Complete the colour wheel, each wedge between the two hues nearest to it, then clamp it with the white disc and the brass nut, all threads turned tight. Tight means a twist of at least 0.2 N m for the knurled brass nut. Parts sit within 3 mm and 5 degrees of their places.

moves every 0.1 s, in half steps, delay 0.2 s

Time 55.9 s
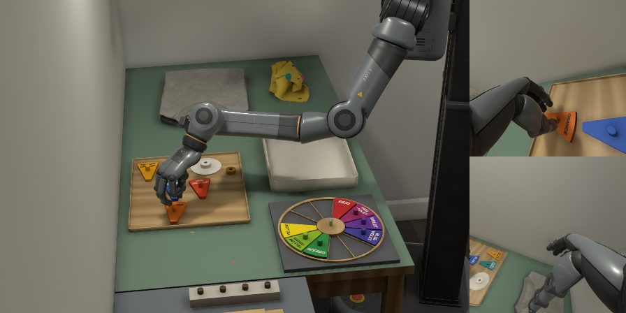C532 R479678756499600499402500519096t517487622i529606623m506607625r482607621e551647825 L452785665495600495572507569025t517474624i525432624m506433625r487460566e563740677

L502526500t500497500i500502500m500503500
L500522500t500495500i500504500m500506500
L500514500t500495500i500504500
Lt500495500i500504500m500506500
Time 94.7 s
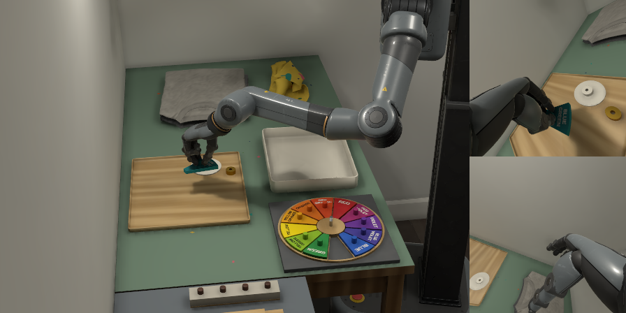C532 R479678756500600499402500519096t517487622i529606623m506607625r482607621e551647825 L471775691493600503586507450003t517465623i524445624m506445624r487458557e579727646

L579500461502558498500e534466470
L582500457502558498500
L584500452500558498500
L587502446500558496500
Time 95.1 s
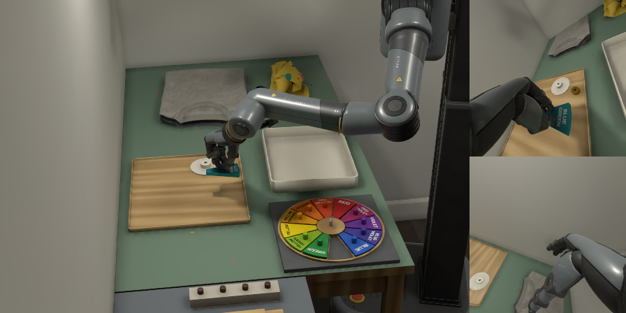C532 R479678756500600499402500519096t517487622i529606623m506607625r482607621e551648825 L485775685494600505562507422003t517465623i524445624m506445624r486457556e587717637

L588500440500558496500
L589502430500558496500
L592502422498558498500
L593504414498558498500
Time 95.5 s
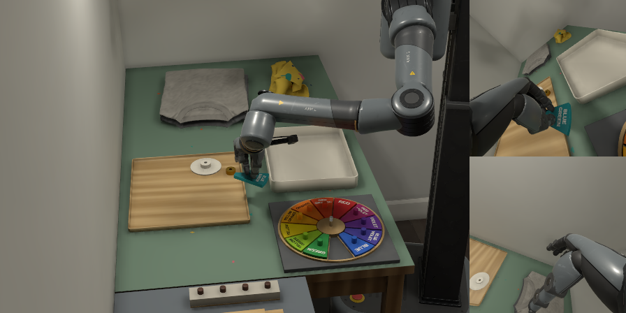C532 R479678756500600499402500519096t517487622i529606623m506607625r482607621e551648825 L506774674497600507518508402003t517465623i524445624m506445624r486457556e594711633

L592504408498558496500
L588506404500556496500
L585508397498556496500e515468490
L583512395498554496500e511466489
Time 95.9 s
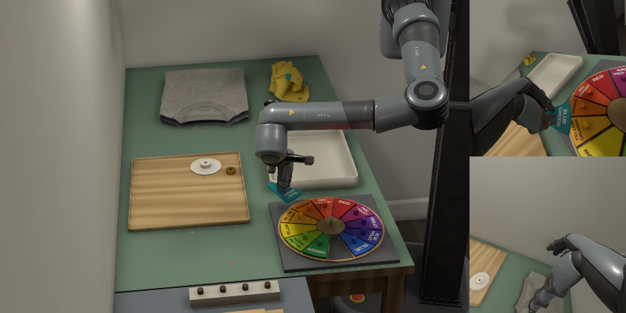C532 R479678756499600499402500519096t517487622i529606623m506607625r482607621e551648825 L525775657500600507476507403003t517465623i524445624m506445624r486457556e600706630

L579514393498550498500
L573518394498546498500
L561524407498540498500
L547534427498530496500
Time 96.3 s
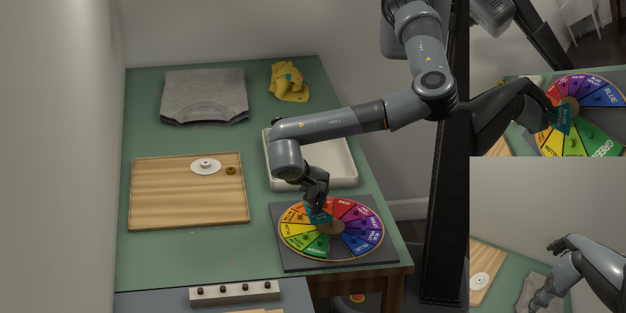C532 R479678756499600499402500519096t517487622i529606623m506607625r482607621e551648825 L541777638503600507444507418003t517465623i524445624m506445624r486457556e604699628

L527538457496516498500
L510538483
L502524496
L502508500498500498500
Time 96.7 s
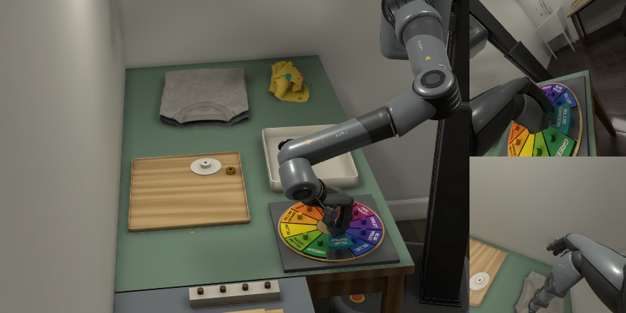C532 R479678756499600499402500519096t517487622i529606623m506607625r482607621e551648825 L552783621505600506424507435003t517465623i524445624m506445624r486457556e604699628

hold
hold
L500504498498504498500
L500510498497506496500
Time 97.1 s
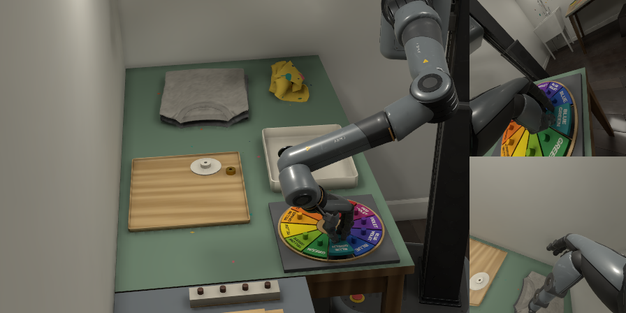C532 R479678756499600499402500519096t517487622i529606623m506607625r482607621e551648825 L553787620506600505424507436003t517465623i524445624m506445624r486457556e603701629

L500512498498504496500
L500512500
L500512500
L500512500
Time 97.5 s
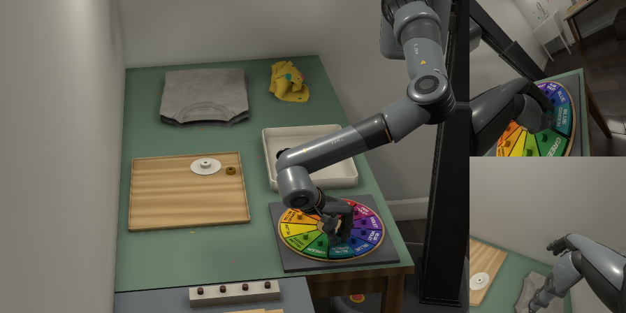C532 R479678756499600499402500519096t517487622i529606623m506607625r482607621e551648825 L553788620508600503422508438003t517465623i524445624m506445624r486457556e601702629

hold
hold
hold
hold
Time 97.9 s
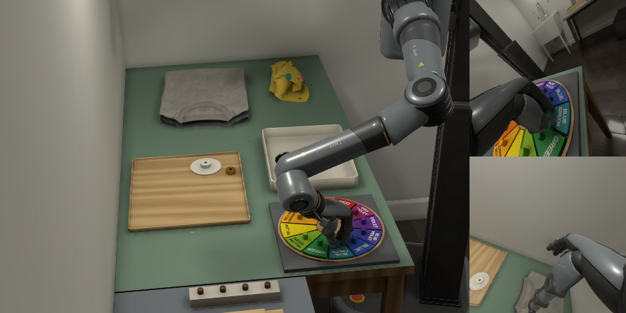C532 R479678756499600499402500519096t517487622i529606623m506607625r482607621e551648825 L553790620508600503422509438003t517464623i524445624m506445625r486457556e600704630

Lt501491497i500505498m500505497
Lt500497499i500502499m500502499
Lt500501500i500499500m500499500
Lt500501500i500498500m500499500
Lt500501500i500498500m500498500
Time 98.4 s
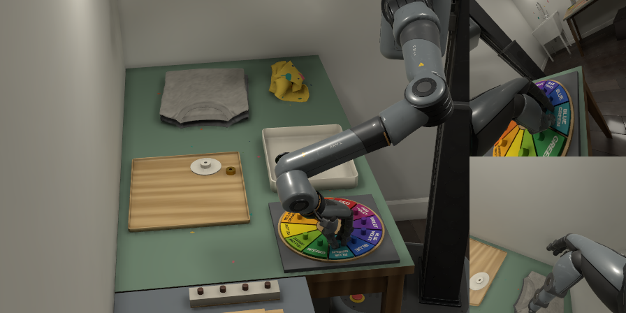C532 R479678756499600499402500519096t517487622i529606623m506607625r482607621e551648825 L553790620508600503422509438003t517465623i524445624m506445624r486457556e600704630

Lt500502500i500498500m500497500
Lt500505500i501494500m500494500r500501502
Lt500506500m500492500r500501505
Lt500505501m500495500r500502506
